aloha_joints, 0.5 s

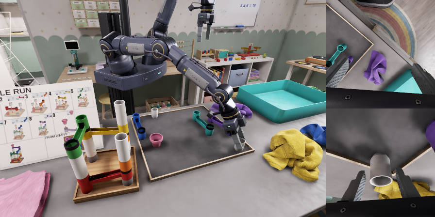R joints 1 88 -19 29 1 33 -3, 770 -214 829, 50 1 -86, -1 100 0, 52. L joints -27 25 -4 85 -17 80 28, 431 100 1178, 0 0 -100, 0 100 0, 110. Torso joints 590. Base. Camera 794 -842 1298, -48 72 -50, 83 56 1
[-0.475, 0.433, -0.065, 1.490, -0.290, 1.389, 0.494, 1.00, 0.014, 1.534, -0.335, 0.507, 0.009, 0.583, -0.045, 0.47, 0.590, 0.000, 0.000, 0.000]

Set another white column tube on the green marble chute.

[-0.475, 0.433, -0.065, 1.490, -0.290, 1.389, 0.494, 1.00, 0.022, 1.552, -0.333, 0.490, 0.009, 0.578, -0.046, 0.27, 0.590, 0.000, 0.000, 0.000]
